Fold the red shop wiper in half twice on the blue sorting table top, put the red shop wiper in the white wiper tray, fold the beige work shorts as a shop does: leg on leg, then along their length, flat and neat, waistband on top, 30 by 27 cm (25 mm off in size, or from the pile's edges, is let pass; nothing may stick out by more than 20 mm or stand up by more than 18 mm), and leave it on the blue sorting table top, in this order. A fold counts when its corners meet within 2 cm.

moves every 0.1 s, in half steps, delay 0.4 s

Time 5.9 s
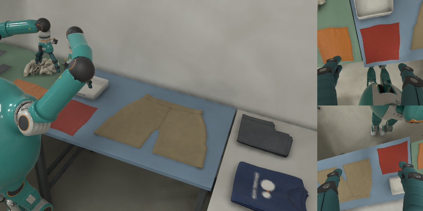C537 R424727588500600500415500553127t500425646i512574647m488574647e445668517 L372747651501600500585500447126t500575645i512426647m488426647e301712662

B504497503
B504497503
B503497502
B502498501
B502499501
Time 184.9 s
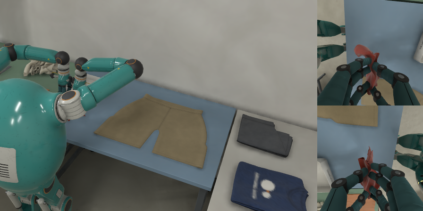C537 R415782621483599503471498404001t500487645i512509647m488502647e491707586 L399780628500600498529502596000t500512645i512495645m488496646e327729646

R501508514501486520500 L506496506504484522500e543454485
R501510514501486520500 L504498506501484520500e541462483
R501510516504486522500 L504496506501486520500e541462481
R501510516504486522500 L504496506504486522500e545466479
R501512516502484522500 L504498506504484522500e544474477
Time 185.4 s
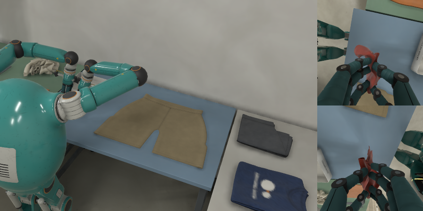C537 R415784625464593501485496401001t500487645i512509647m488502647e496714581 L400779629480598499515504599000t500512645i512495645m488496646e338720643

R501508516502484522500 L507496508503484520500e544474473
R501510514501486520500 L505496508501486520500e544478471
R501512514503486520500 L504498506501486520500e544486471
R501510516503486520500 L504498506503488518500e542490473
R501508512501488516500 L504498504503490516500
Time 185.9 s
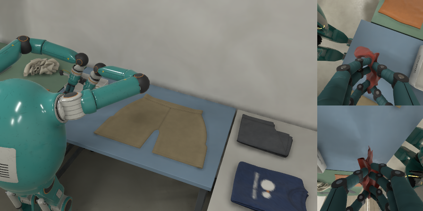C537 R415787629446584497500496400001t500488645i512509647m488502647e498722579 L400778631462592496499504600000t500512645i512495645m488496646e350711637

R501508510501490514500 L502498504501490514500e530500478
R501504508503494510500 L502498504501492510500
R500502504500496506500 L502498502500496506500e517496487
R500504502 L500502500500498504500
R500502502500498502500
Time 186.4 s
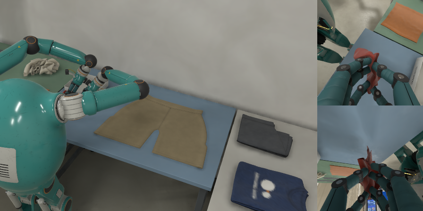C537 R415789633433573490513499401001t500488645i512509647m488502647e498731580 L401778632447584492487501599000t500512645i512495645m488496646e361709630

hold
hold
hold
hold
hold
